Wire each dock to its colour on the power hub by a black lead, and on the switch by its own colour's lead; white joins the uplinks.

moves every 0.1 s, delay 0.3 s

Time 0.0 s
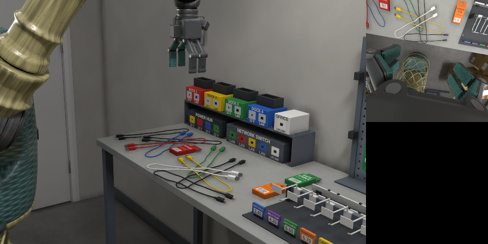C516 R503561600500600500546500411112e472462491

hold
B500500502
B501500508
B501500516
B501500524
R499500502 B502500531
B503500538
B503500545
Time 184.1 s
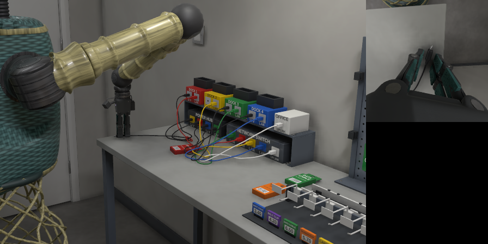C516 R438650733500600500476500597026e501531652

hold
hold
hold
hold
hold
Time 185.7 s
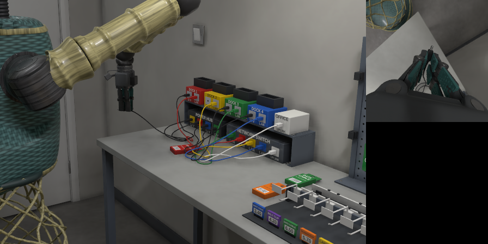C516 R442621733500600500536500593011e499511641

R532496500500534500500e499490489
R532497500500534500500e498490491
R532496500500533499500e497490492
R533496500500533499500e497491493
R532497499500533500500e497491493
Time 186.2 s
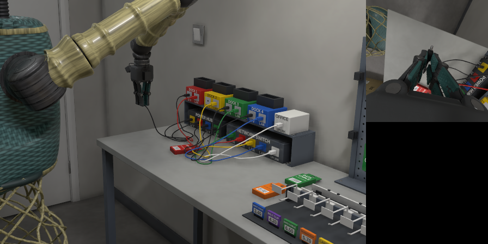C516 R460616733500600501584500554011e499504633

R533496500500533500500e496490494
R533496500500533500500e496492496
R535496500500533499500e496492496
R537496500500534499500e497494497
R539497500500534499500
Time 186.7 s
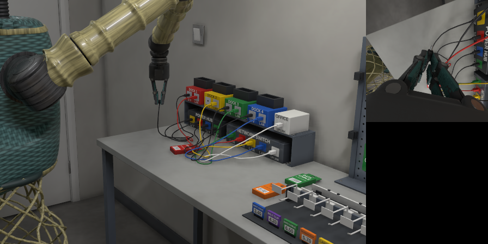C516 R478614733500600501600500494011e498499629

R543498503500533499500
R548502509500531499500e501506508
R550505515500528499500
R542509516500518500500
R527508514
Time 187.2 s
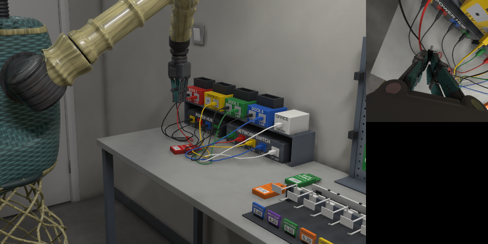C516 R499612733501600501576500436011e496497628

R512505508
hold
hold
hold
hold
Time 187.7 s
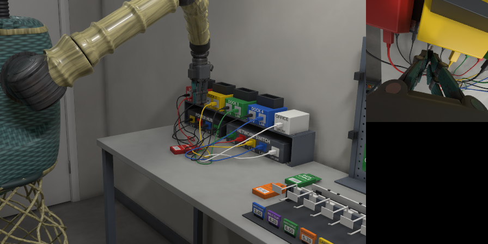C516 R517615740501600500556500417011e498504634

R501499502
R502499503
R503499503
R503500503
R503500503
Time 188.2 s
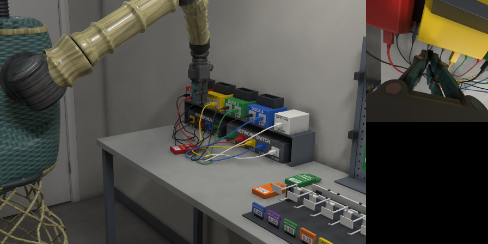C516 R517615740501600500556500417011e498504635

R504500503
R505500503
R506501504
R506501505e503505500
R507501505
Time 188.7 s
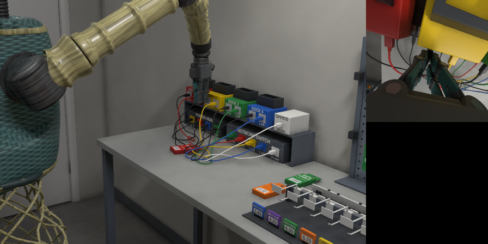C516 R518615742501600500556499417011e498505636

R508501506
R508501506
hold
hold
R503501503
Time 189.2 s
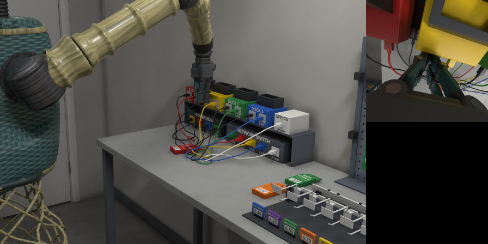C516 R520615743500600499556499417011e499507636

R501501501502499499517
R500501501
hold
hold
R499497499
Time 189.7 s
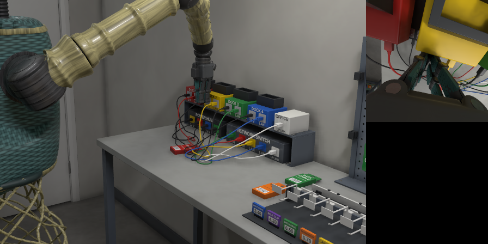C516 R520615743501600500557500418011e499506636

R497487497
R492476494
R480466486e492475481
R469462476499500500540e490468472
R460466466499500501540e488464466
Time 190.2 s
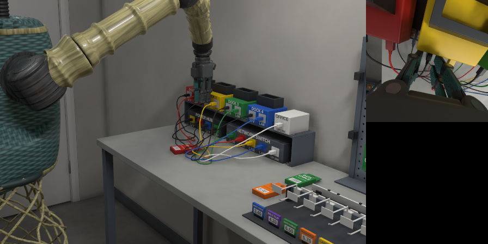C516 R520613742501600501557500418028e498505635

R456474459500500501540e486464462
R454479456500500501538e485466460
R453480454e485469460
R452481454e484472460
R454481455e484475461
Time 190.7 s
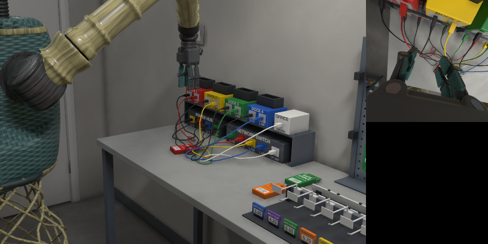C516 R503596728501600501557500418066e492487619

R457482458e484478464
R462485463498501501500e485482468
R472489473
R482493483
R491497492
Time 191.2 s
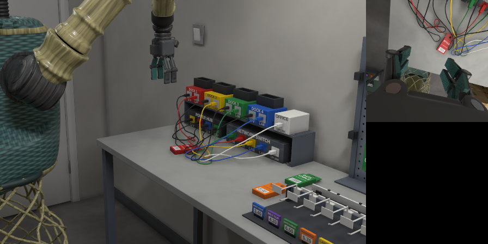C516 R479586704501600502557500418080e483471597

hold
R499500500
hold
hold
R500500500
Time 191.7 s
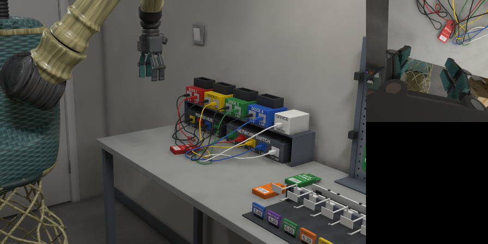C516 R470583695501600500556500417080e479467590

hold
hold
hold
hold
hold
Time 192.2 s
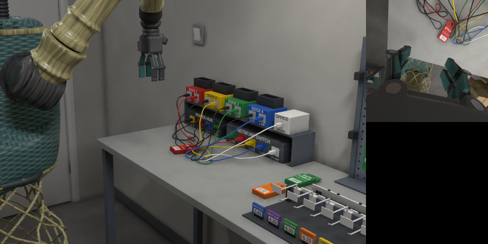C516 R470583695501600500556500417080e479468590

hold
hold
hold
hold
hold
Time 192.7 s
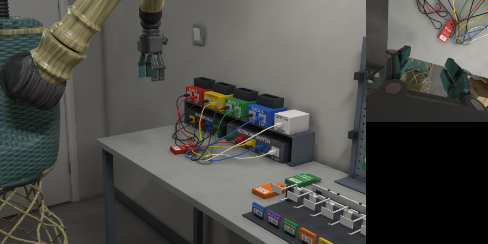C516 R470583695501600500556500417080e479468590

done
